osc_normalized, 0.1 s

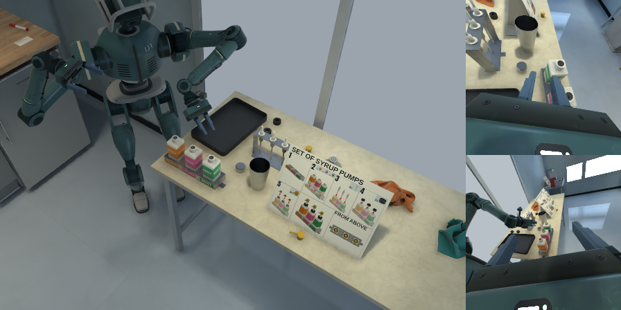R 320 -211 444, 64 73 -23, 75 -67 -3, 110. L 513 187 209, 75 21 -63, 26 -97 -2, 30. Base. Camera 1696 -224 1420, -62 27 -74, 39 92 1

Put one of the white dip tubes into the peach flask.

[0.000, 0.000, 0.000, 0.000, 0.000, 0.000, -1.00, 0.065, 0.127, 0.016, -0.001, 0.001, 0.017, 0.45, 0.000, 0.000, 0.000]
